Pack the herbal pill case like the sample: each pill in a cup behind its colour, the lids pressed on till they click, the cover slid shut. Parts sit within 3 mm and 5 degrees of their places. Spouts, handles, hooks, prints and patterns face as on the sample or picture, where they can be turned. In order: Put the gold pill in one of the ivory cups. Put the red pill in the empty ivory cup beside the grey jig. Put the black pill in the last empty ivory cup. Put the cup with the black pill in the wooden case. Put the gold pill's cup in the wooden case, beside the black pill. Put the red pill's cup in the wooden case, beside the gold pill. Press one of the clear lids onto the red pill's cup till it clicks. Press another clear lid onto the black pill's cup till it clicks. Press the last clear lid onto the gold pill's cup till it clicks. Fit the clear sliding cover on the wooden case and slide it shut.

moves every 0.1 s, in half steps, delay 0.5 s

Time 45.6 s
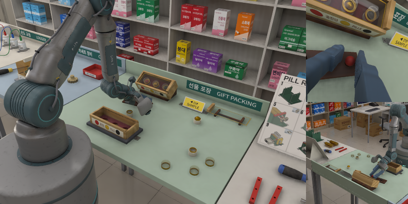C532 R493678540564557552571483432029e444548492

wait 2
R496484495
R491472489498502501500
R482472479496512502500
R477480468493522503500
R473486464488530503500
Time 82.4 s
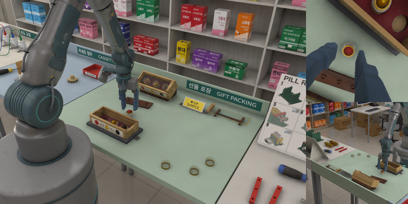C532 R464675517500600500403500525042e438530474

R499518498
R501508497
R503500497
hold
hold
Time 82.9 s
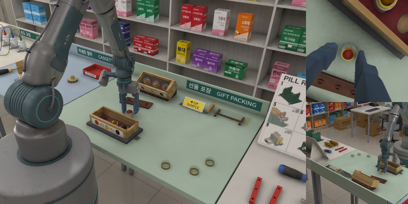C532 R464681517500600500403500525042e441533478

R500498500500500500485
hold
hold
hold
hold
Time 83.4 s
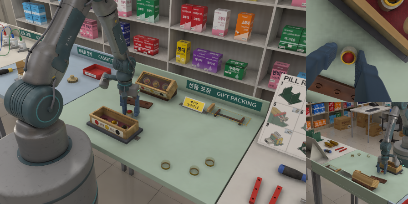C532 R465683517500600500403500525042e442535479

hold
hold
hold
R497482499
R497462497
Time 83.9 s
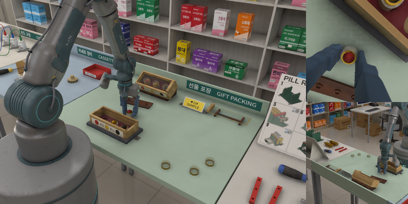C532 R465683517500600500403500525033e442535479

R490438493500498500500
R484424488500496500500
R467424479500494500500
R450434470498492501500
R429458457498492501500
R416480447498492501500
R418502447500492500500
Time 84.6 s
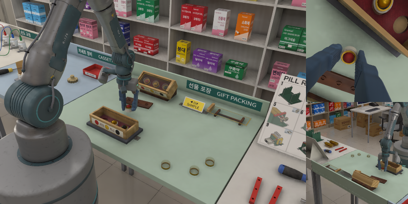C532 R464674517500600501403500524033e439530474

R428514455501494502500
R451524469499496503500
R476524484
R490516493
hold
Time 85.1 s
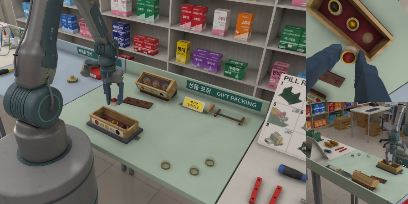C532 R447662506501600500401501517033e426519460

hold
hold
R500512500498500501500
R499526503494500501500
R497534503489500500500
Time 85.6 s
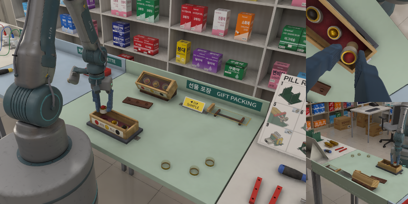C532 R438668500500600500401500514033e422518461

R496536500487500501500
R496532495489500500500
R498526495494500501500
R498516496
R502508499
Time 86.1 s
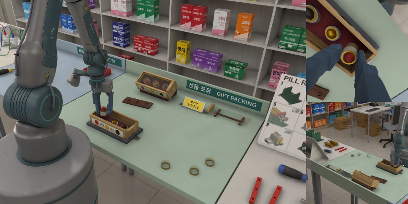C532 R438672501499600496401500514033e424520465

R500504500
R500504500504500500500
R500502500514500498500
R501502497523500497500
R500500496516500497500
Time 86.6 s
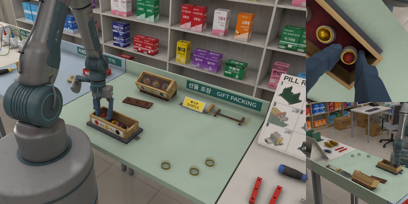C532 R437679501499599489401500514033e426526475

R499498498505500498510
R497498499500500500503
hold
hold
hold
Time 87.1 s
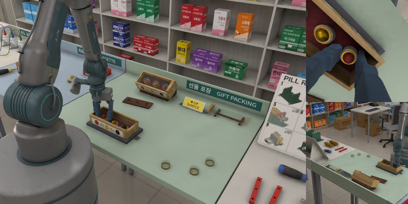C532 R437680501500600500401500514033e427526474

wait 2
R499482498
R499462498
R502440495
R509428490500500500506
R527434473500504500500
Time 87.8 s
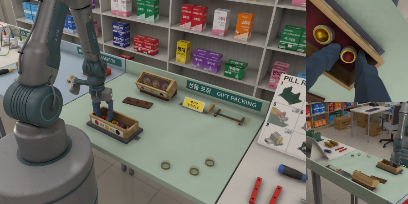C532 R437680501500600501401500514036e427526473

R545450454500508500500
R561466440498514501500
R571476432497520499500
R575484426499522498500
R576490423499524498500
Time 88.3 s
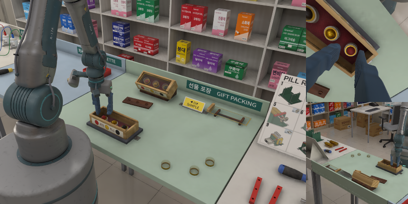C532 R438671500500600501401500514036e423519461

R577494422497524499500
R577498422497524499500
R577500422497526499500
R578500420497526499500
R578502420497524499500
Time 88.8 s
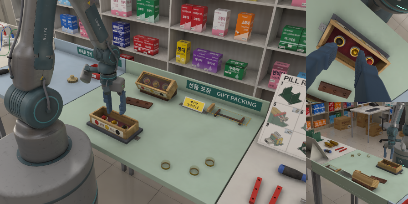C532 R455660484500600501404500528042e425514446

R577506422498524496500
R575512426497524497500
R572516429497524499500
R563522435497522499500
R554528444497518499500
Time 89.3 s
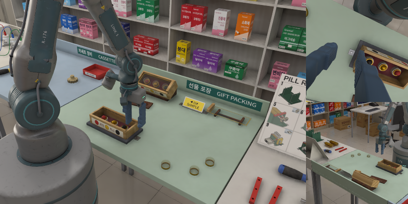C532 R476659464499600501413499549042e434514438

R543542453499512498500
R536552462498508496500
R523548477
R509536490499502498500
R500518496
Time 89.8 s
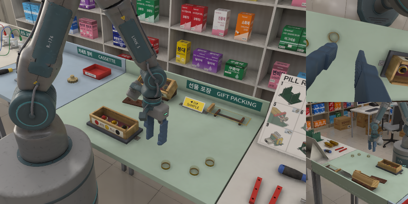C532 R496663445499600501426499567042e448518432

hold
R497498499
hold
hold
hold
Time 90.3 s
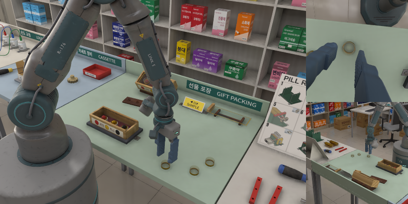C532 R505675437500600500430500572042e462526430

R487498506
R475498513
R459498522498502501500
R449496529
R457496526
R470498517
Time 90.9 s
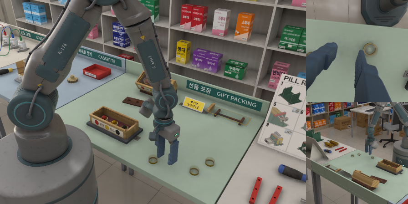C532 R505676437500600500430500572042e463526430

R485498506
R494498501
hold
hold
hold
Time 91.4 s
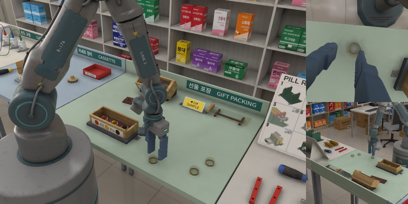C532 R495676442500600499431501573042e459524434

hold
R496498502
hold
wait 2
R497506499
R497516497
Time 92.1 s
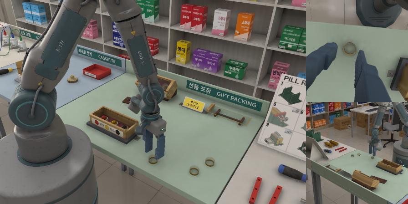C532 R494676443500600500431500573042e458524434

R498524496
R499528498
R497526499
R497518499
R499508498
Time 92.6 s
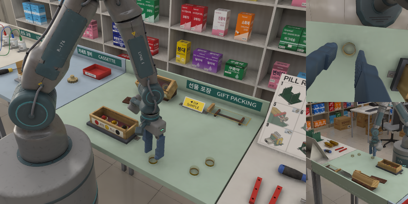C532 R493677444500600500431500573042e459524435

R500500496
hold
hold
hold
R498498501502500499484
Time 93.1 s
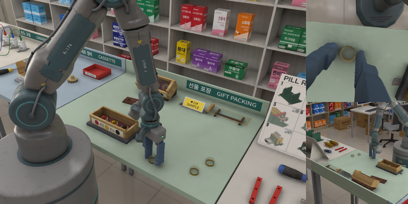C532 R494684443500600500431500573042e465529436

hold
R497498499500500500500
hold
hold
hold
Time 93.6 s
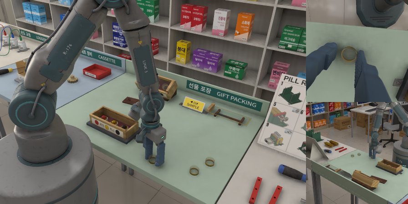C532 R494684443500600500431500573042e466529436

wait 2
R497482499
R495464502
R482448514500502500500
R472440530500504500500
R459446546500506500500
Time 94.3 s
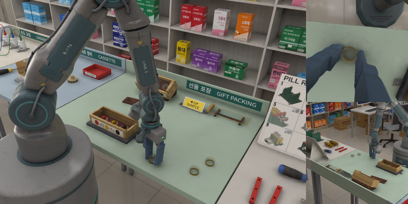C532 R494684443500600500431500572033e466529436

R450458555500508500500
R441470565500508500500
R435478572501510502500
R431484576503510501500
R429490577503512501500
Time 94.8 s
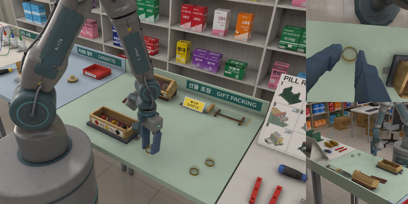C532 R491674446500600500432500573033e455522436

R429496577503512501500
R430498579503512501500
R428498580503512501500
R430500579501510502500
R433502575501510502500
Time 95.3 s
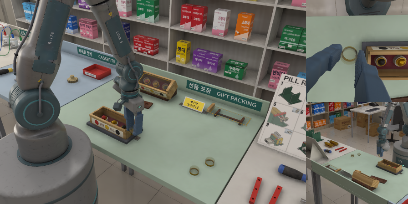C532 R473666466501600499440501580033e440517442

R437502571503510501500
R441502565503508503500
R449504557
R462506543501502502500
R475508528
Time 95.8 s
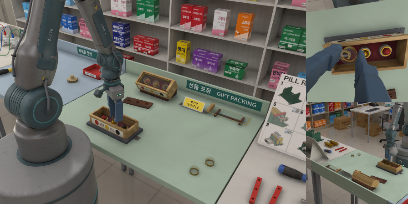C532 R454666487501600499449502586033e430517452

R486504513
hold
hold
hold
hold
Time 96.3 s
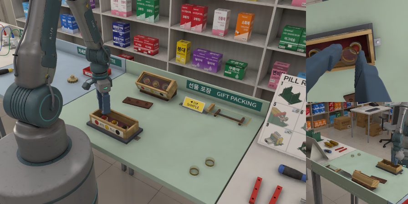C532 R441668502500600499453501588033e424519461

hold
hold
R501498497
hold
R501498497
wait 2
R499508498
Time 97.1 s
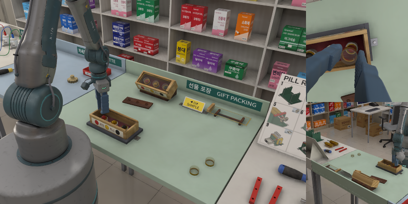C532 R440668503500600500453500588033e423519463

R498518501502500499500
R498524501
R497524499
R497522499
R499518498502502499500
R499512498
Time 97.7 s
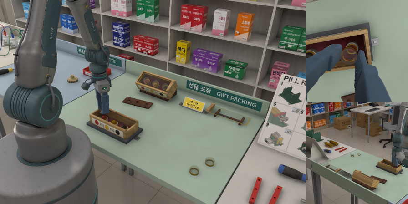C532 R440669503500600500453500588033e424520464

R499508498500500500500
R499508498
R499510498
R499512498
R499516498
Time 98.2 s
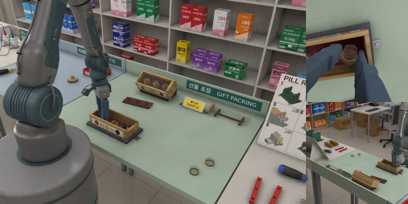C532 R440675504500600500453500588033e426523470

R499516498
hold
hold
R499506498
R499500498503500501510
